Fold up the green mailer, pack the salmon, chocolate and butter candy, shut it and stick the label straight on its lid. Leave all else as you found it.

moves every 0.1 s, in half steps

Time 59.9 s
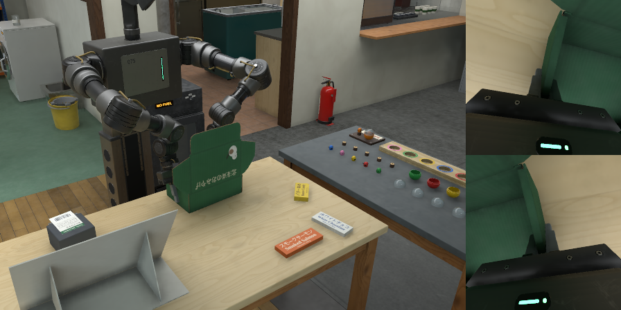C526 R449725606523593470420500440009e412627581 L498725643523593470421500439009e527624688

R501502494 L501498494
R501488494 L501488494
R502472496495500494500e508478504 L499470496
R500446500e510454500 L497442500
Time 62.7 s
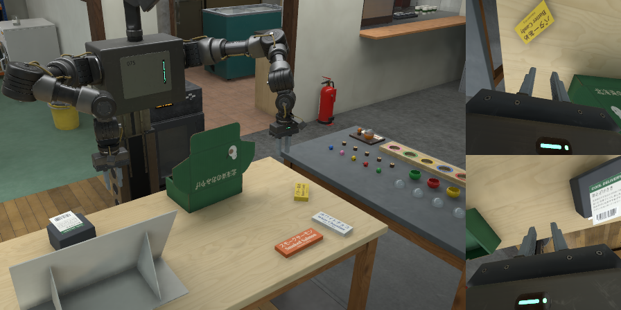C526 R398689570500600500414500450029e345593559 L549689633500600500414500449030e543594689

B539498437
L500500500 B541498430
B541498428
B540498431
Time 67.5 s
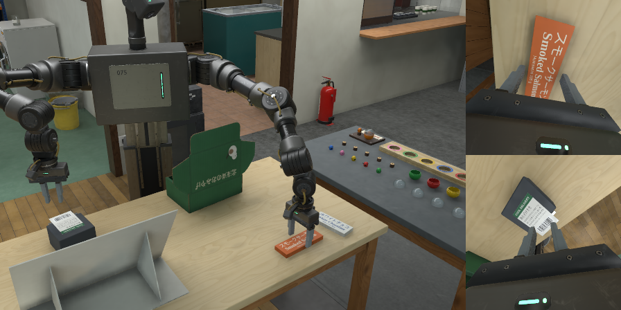C526 R357689549500600500401500489029e304593561 L556726547500600501440500580071e539625598

L498514501500500500497
L500508500
hold
L500500500
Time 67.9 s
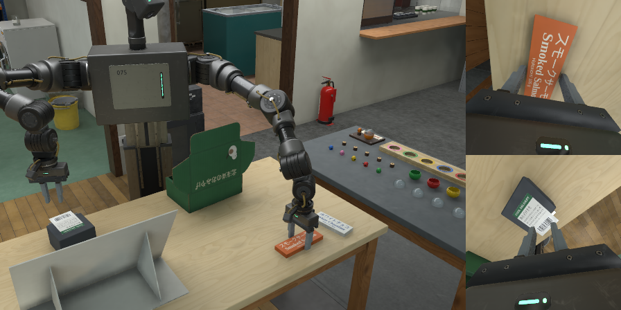C526 R357689549500600500401500489029e304593561 L556728546500600501440499580068e538627597

L500498500499500498496
hold
L500500500500500500496
hold
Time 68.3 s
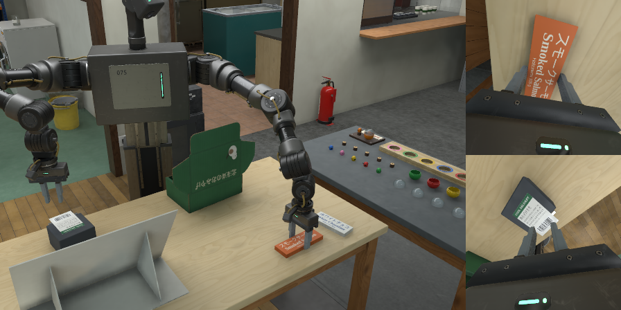C526 R357689549500600500401500489029e304593561 L556728546500600500440500580060e538626598

L498500501500500500496
hold
L501500502500500500496
hold
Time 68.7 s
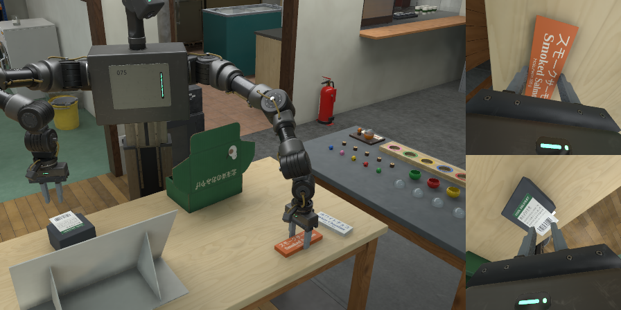C526 R357689549500600500401500489029e304593561 L556728547500600500440500580057e538626598

L500498500
L500486500
L500468500
L500444500
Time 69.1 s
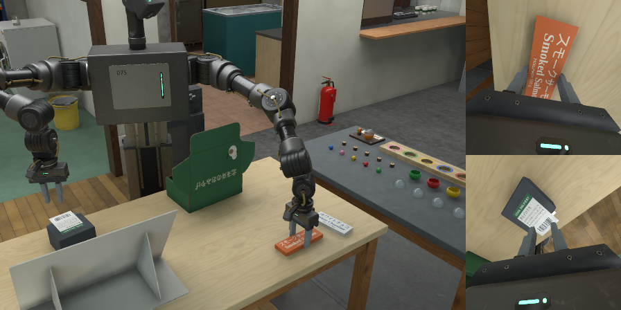C526 R357689549500600500401500489029e304593561 L556726547500600500440500580057e539625598

L498426501
L498414501
L498412501
L500422500
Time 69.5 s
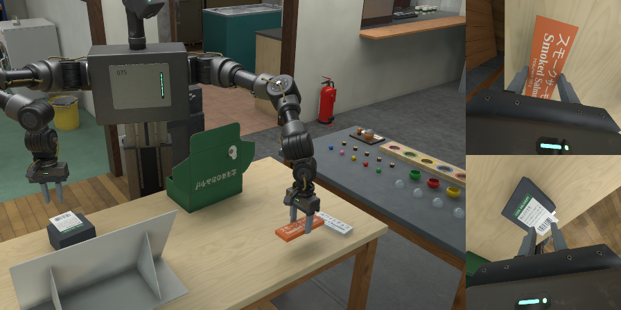C526 R357689549500600500401500489029e304593561 L556711547500600500440500580057e543614601

L500440500
L500464500
hold
hold
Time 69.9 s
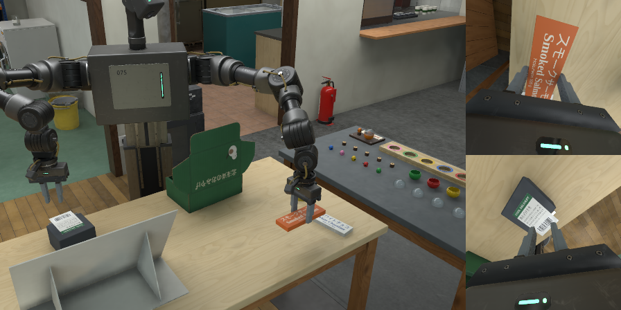C526 R357689549500600500401500489029e304593561 L556702547500600500440500580057e544608602

hold
L458484498
L412466496
L367446493
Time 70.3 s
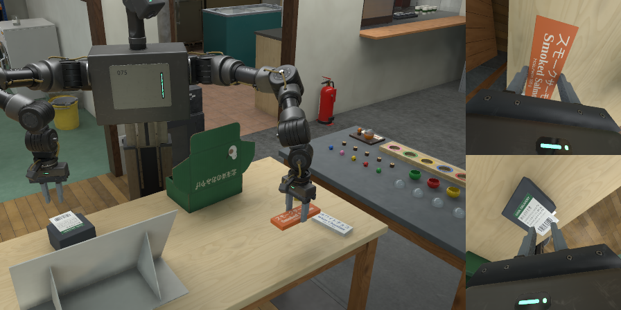C526 R357689549500600500401500489029e304593561 L549700546500600500440500580057e545606603

L354442493
L364446493
L388458494
L435474498
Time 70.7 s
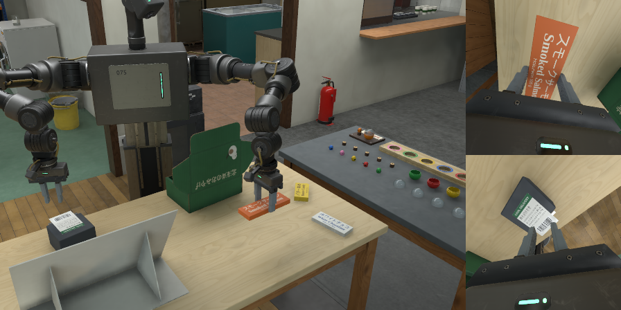C526 R356689549500600500401500489029e304593561 L524690545501600500440501580057e541600599

L474490500
hold
hold
hold
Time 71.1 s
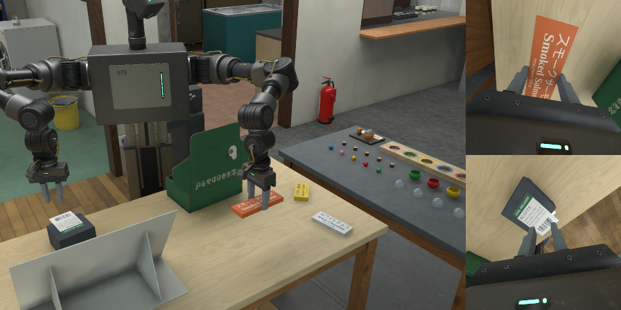C526 R357689549500600500401500489029e304593561 L521689545500600500440500580057e540599599

B498500503
B492500513
B484500528
R504496505 L503496508 B476499545
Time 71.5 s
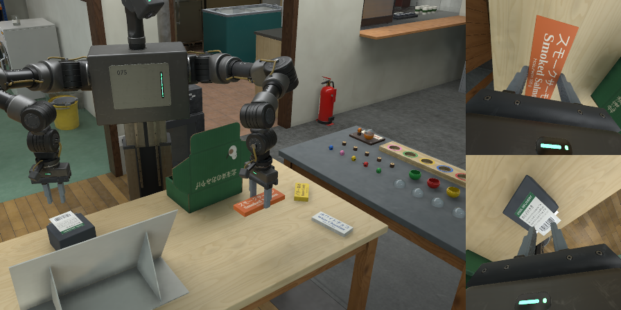C526 R360690550500600501401500486029e306593561 L524689550501600501438500578057e541599606

B469498558
B463498568
R502498503 L501498504 B459497574
L497498502 B457497578
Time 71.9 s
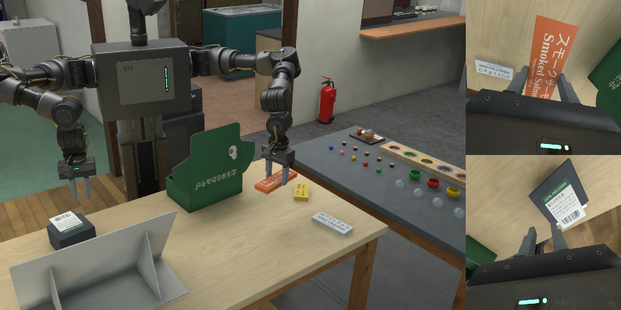C526 R380689558500600500405500468029e325593558 L541689589500600500425500566057e547599645

B456496579
B458497574
B461497568
B466498558
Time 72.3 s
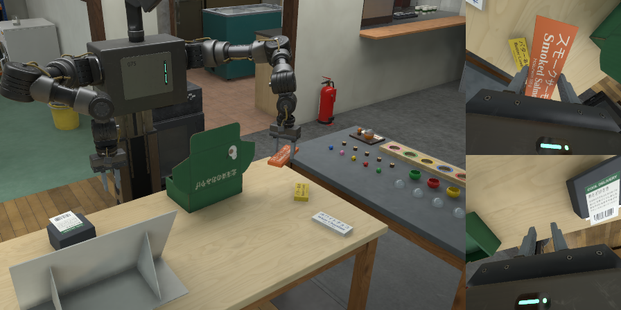C526 R400689571500600500414500448029e347593560 L550689637500600500412500548057e545599693

B473498547
B480499534
R498502494 L499500493 B489499519
hold
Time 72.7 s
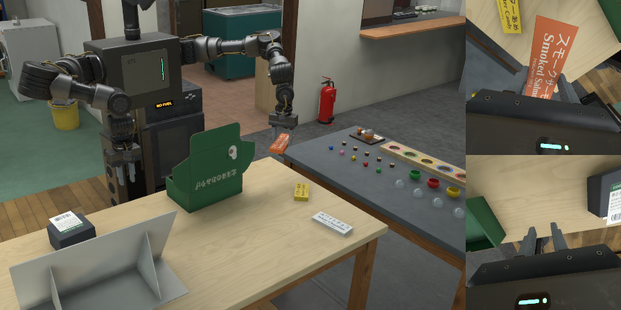C526 R409689580500600500420500439029e357593562 L551689661500600500408500538057e540599716

R498502494 L501500492
hold
hold
R498498504 L498498504
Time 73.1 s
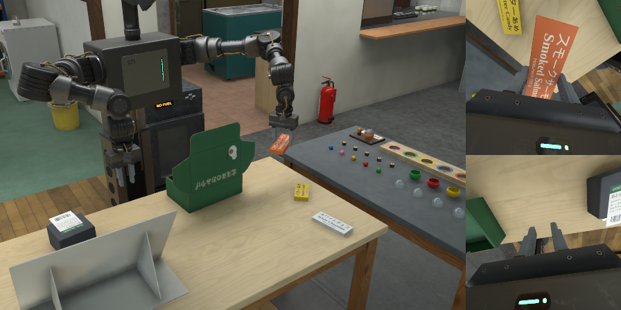C526 R408689578500600500420500440029e357593562 L551689659500600501408500538057e540599716

hold
hold
hold
L473504521500506500500 B500500500
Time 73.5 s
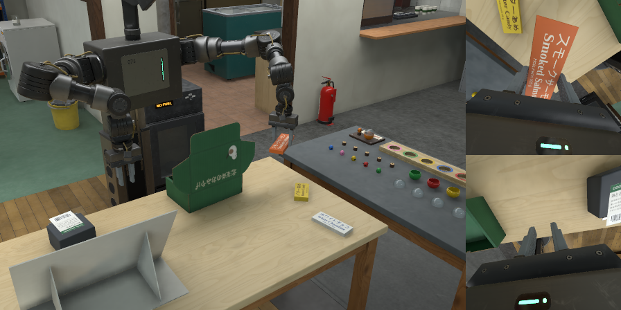C526 R408689579500600500420500439029e356593562 L551689660500600500408500538057e540599716

L441510544500514500500
L399516557500522500500
L374516547500524500500
L355516513501528502500
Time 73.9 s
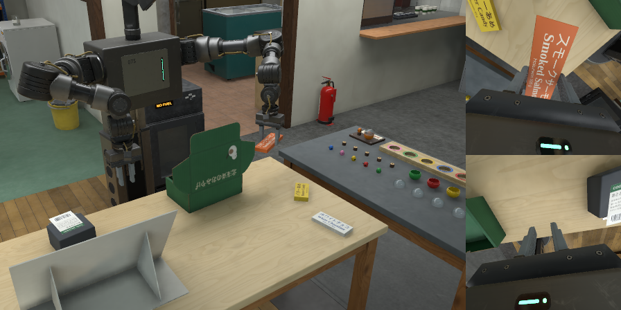C526 R408689579500600500420500439029e356593562 L535692668501600500413501549057e542600724

L350516476501528502500e483492434
L353514443501528502500e465482388
L356510428501528502500e451484370
L363506417498530501500e441500368
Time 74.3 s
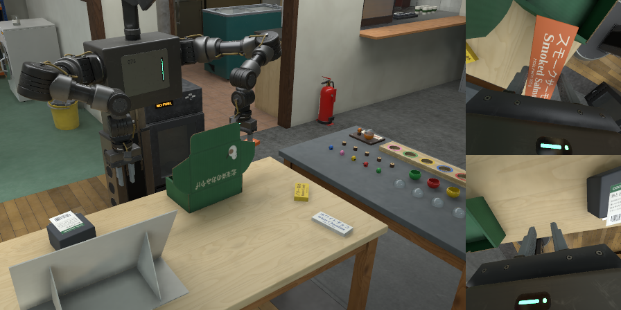C526 R408689579500600500420500439029e357593562 L507694660501600501423500564057e536599706

L370506409498530501500e427504366
L379502399498528501500
L386506391500524500500
L395528394
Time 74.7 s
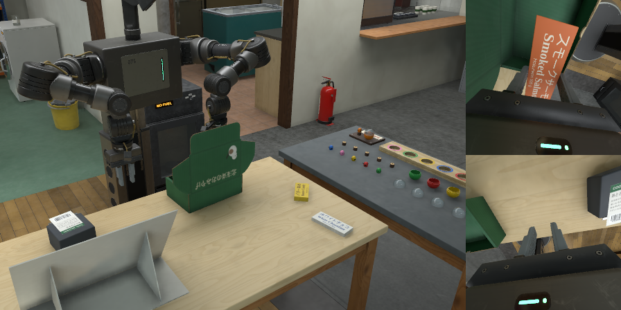C526 R408689579500600500420500439029e357593562 L484696642500600500437500577057e521600681

L409558408500506500500
L443598441
L476622473
L501618494
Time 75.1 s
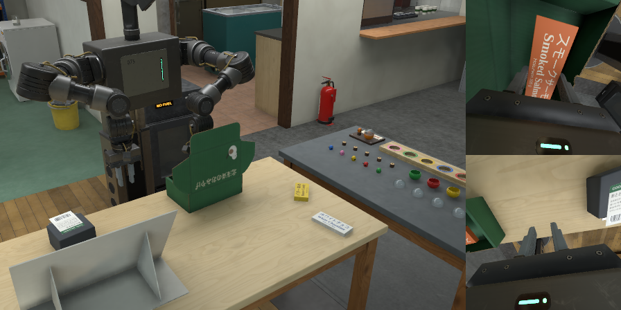C526 R408689579500600500420500439029e357593562 L470712629500600501439499579057e507613667

L506596501
L506564501
L501540502
L500520500
